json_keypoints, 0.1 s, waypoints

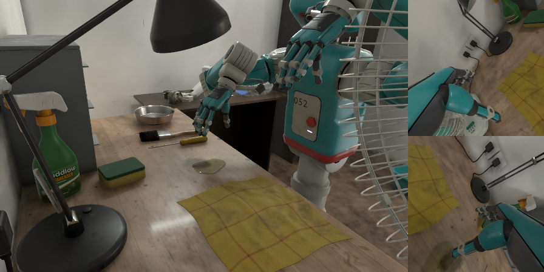R 369 5 136, 0 0 -100, 96 27 0, 63, tips 10 -8 81, 14 69 82, 3 70 83, -8 70 80, -19 69 68. L 356 207 278, 0 0 -100, -100 0 0, 63, tips 10 8 81, 14 -69 82, 3 -70 83, -8 -70 80, -19 -69 68. Camera 662 482 353, -45 -81 -39, -88 47 3
{"right": {"points": [369.2, 6.1, 256.0, 328.9, -5.6, 136.1, 409.3, 16.6, 135.9], "thumb": [9.8, -7.6, 81.3], "index": [13.9, 69.4, 82.1], "middle": [2.6, 69.8, 82.7], "ring": [-8.3, 70.1, 80.3], "little": [-18.6, 68.6, 67.6]}, "left": {"points": [356.2, 206.9, 398.4, 314.2, 206.9, 278.5, 397.6, 206.9, 278.3], "thumb": [10.0, 7.6, 81.3], "index": [13.9, -69.4, 82.1], "middle": [2.6, -69.7, 82.7], "ring": [-8.3, -70.3, 80.2], "little": [-18.6, -68.6, 67.6]}}

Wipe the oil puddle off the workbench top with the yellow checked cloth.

{"right": {"points": [358.6, 70.0, 220.1, 320.2, 54.8, 100.0, 397.7, 85.5, 100.2]}, "left": {"points": [355.9, 206.0, 398.6, 314.1, 206.1, 278.7, 397.5, 206.1, 278.6]}}
